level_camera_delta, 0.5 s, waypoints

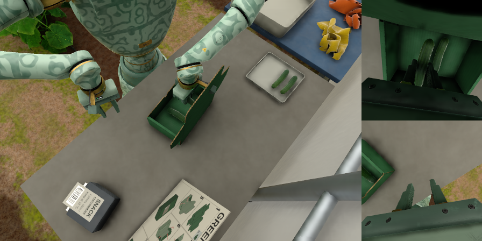R -242 667 294, 7 98 -16, -91 0 -42, 38. L 29 724 375, 1 100 0, -62 1 -79, 24. Base. Camera 813, 1 93 36, 100 -1 0

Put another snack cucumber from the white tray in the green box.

R501500500499500500500 L498567493499495500495 B500500500
